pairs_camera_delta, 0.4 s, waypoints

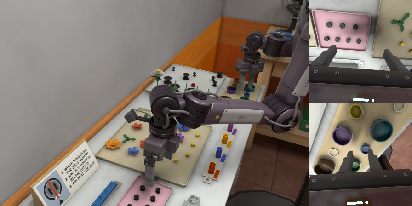R 402 -76 1338, -5 86 51, 97 -8 22, 33. L 14 176 825, -4 86 51, 43 -44 79, 110. Base. Camera 662, 5 -86 -51

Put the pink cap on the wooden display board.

R: position x=-152 y=-23 z=+11 rotation rx=+2.7 ry=-9.1 rz=-4.3 | L: position x=-1 y=+0 z=+0 | base forward=+0 left=+0 turn_left=+0.0
